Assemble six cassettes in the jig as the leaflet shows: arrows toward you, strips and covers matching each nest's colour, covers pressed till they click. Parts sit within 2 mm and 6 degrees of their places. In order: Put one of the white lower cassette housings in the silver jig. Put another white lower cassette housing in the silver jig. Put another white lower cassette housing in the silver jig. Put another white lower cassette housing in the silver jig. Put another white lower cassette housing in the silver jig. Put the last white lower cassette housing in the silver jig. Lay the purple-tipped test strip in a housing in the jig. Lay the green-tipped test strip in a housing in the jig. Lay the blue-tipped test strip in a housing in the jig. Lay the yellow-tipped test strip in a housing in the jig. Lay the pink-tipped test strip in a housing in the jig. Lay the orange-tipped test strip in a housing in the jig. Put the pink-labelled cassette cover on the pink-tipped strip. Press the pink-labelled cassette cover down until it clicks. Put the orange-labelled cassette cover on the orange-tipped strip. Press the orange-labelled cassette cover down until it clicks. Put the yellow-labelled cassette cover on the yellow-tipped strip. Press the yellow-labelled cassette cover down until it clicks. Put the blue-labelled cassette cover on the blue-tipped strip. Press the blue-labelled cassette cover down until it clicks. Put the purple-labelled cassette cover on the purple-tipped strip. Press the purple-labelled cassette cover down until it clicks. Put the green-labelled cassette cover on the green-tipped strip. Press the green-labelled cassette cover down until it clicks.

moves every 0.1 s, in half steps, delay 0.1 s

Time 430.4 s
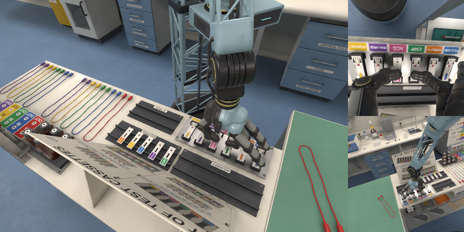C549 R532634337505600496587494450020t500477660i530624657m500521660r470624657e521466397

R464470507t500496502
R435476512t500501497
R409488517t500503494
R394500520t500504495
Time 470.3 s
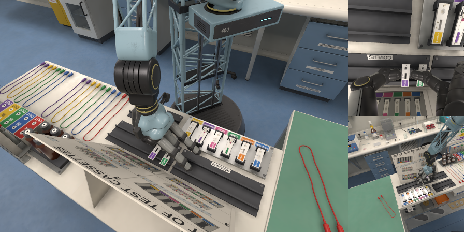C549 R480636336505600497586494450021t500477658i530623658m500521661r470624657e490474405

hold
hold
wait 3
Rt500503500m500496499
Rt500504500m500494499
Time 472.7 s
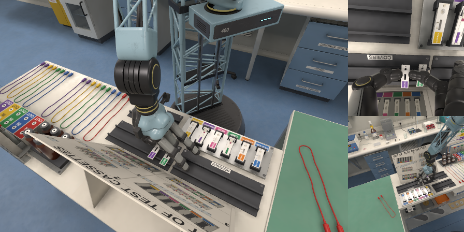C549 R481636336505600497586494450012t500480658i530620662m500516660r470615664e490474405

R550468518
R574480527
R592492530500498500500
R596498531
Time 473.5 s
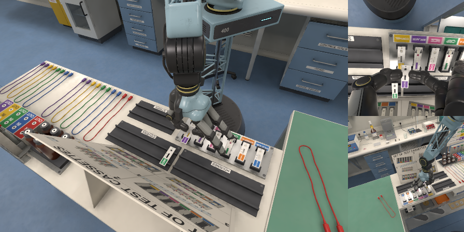C549 R509629345505600497587494451012t500480658i530620662m500516660r470615664e508462408

R542508514
R525512509
hold
hold
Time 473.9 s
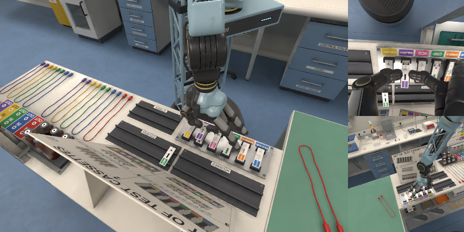C549 R519631348505600497587494451012t500480658i530620662m500516660r470615664e513461407

hold
R500500500
hold
hold
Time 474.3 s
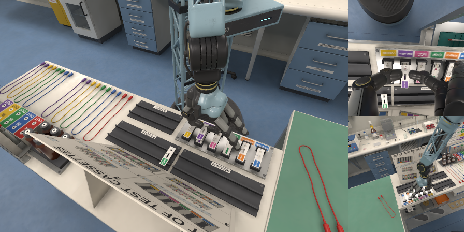C549 R519631349505600497587494451012t500480658i530620662m500516660r470615664e513461407

hold
R500508500
R500516500
R500518500
R500514500
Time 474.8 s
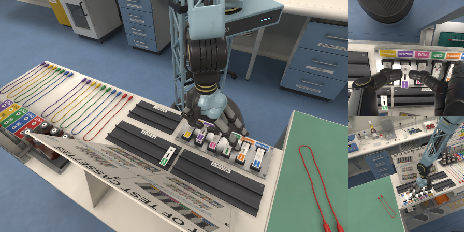C549 R519633348505600497587494451012t500480658i530620662m500516660r470615664e513462405

R502510502
R502506500
R500504500
hold
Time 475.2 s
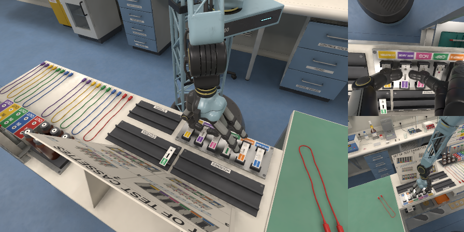C549 R519635349505600497587494451012t500480658i530620662m500516660r470615664e513464404

R500500500
hold
hold
hold
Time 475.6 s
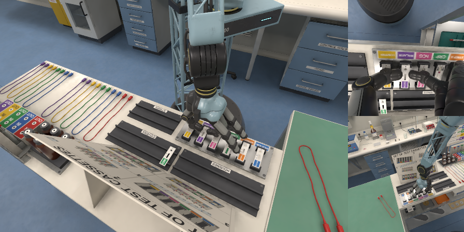C549 R519635349505600497587494451012t500480658i530620662m500516660r470615664e513464403

Rm500499500
Rt500500499m500499500
Rt500499500m500501500
hold
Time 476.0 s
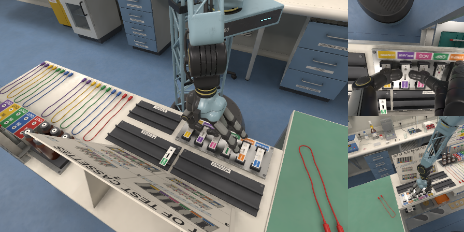C549 R519635349505600497587494451012t500480658i530620662m500516660r470615664e513464403

Rt500498501m500502500
Rt500497500i500503498m500505500r500505497
Ri500504497m500504500r500507495
Ri500504496r500506495
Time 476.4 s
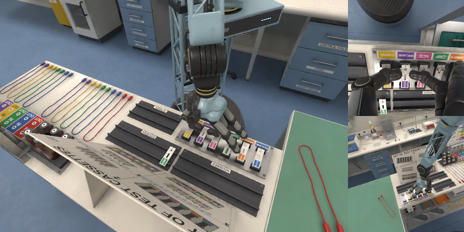C549 R519635349505600497587494451016t500478658i530620661m500518660r470617663e513464403

Ri500503497r500503497
Rr500505496
Rr500503497
Rr500504497
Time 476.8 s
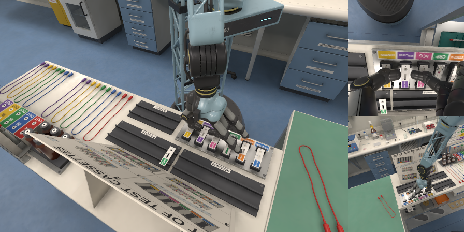C549 R519635348505600497587494451020t500477657i530624658m500521660r470621660e513464403

hold
hold
R500494500
R500488498
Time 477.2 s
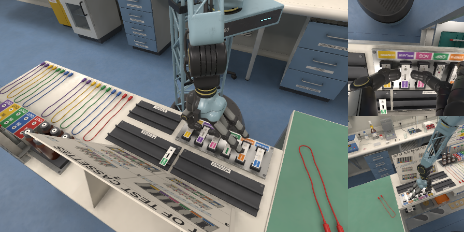C549 R519635349505600497587494451021t500477657i530624657m500521660r470624657e513464403

R507486487
R511492476498500498500
R514500470
R509508473498500498500
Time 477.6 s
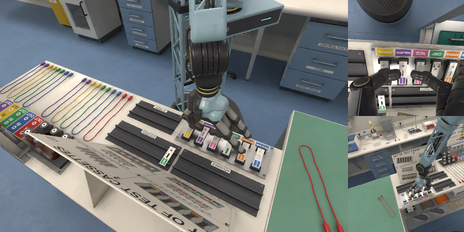C549 R521633346506600497587493451021t500477657i530624657m500521660r470624658e513463404

R507512483
R503514494
R500514500
R500518500
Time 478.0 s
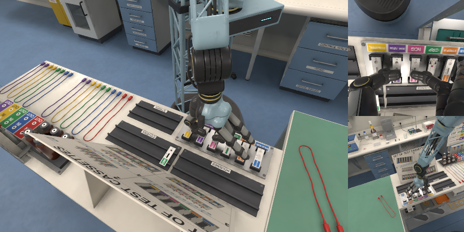C549 R522635342506600496587493451020t500477657i530624657m500521660r470624658e513465401

R502520500t500500503
R502522498t500499504
Rt500498505
Rt500498506
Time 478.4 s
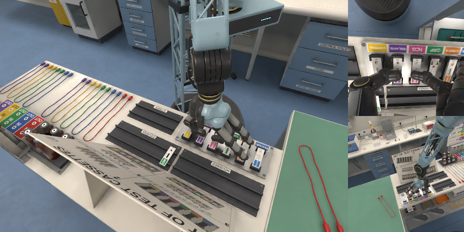C549 R521636343506600496587493450018t500479654i530624657m500520659r470624658e513466400

R504520499t500497506
Rt500497507
Rt500496507
Rt500496508m500501502
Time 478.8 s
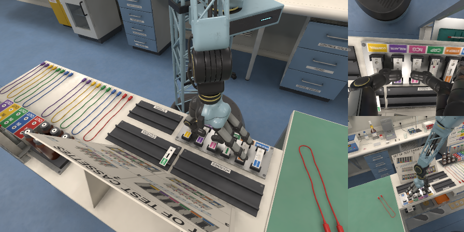C549 R521636343505600496587494450018t500479655i530624657m500520659r470624658e514466400

Rt500495508
R504520499t500495509
R504516499t500494509
R504508499m500502501
R504500499t500493508m500501500
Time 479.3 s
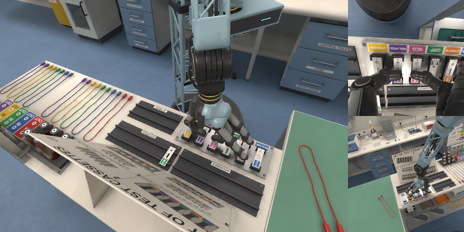C549 R521635343505600496587494451018t500479657i530624657m500521661r470624658e514465401

R500490498m500500499
R487478495t500494505
R467468490t500496502
R439474478t500501496
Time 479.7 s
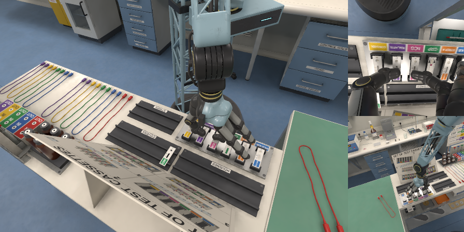C549 R521633342506600496587493451024t500474664i530624657m500521660r470624658e513464403

R417488468502500500500t500504494
R401500463
R401502463
R414504469500502502500
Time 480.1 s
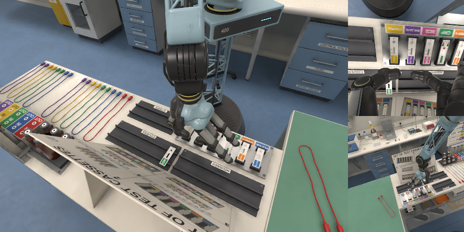C549 R506629336506600497587493451022t500476659i530624657m500521660r470624658e504466405

R432508475
R456514483
R477518492
R493514497
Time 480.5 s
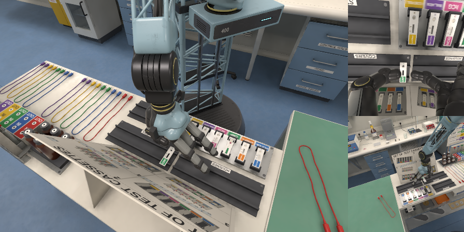C549 R491631331506600497586494450021t500477658i530624657m500521660r470624658e497471404

hold
R500498500
hold
hold
